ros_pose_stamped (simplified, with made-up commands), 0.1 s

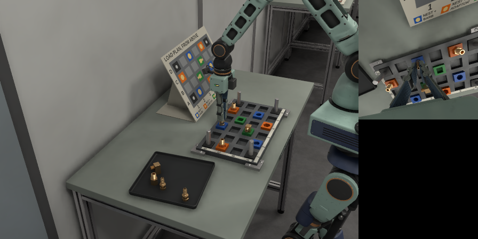R 445 171 73, -1 0 -100, 21 -98 0, 10. Base. Camera -336 1234 871, 59 -62 -53, -74 -67 -4
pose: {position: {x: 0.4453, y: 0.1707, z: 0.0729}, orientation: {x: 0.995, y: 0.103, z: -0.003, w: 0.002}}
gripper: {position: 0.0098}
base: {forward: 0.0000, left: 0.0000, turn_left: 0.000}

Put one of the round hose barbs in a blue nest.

pose: {position: {x: 0.4453, y: 0.1707, z: 0.0679}, orientation: {x: 0.995, y: 0.103, z: -0.003, w: 0.002}}
gripper: {position: 0.0004}
base: {forward: 0.0001, left: -0.0002, turn_left: 0.000}
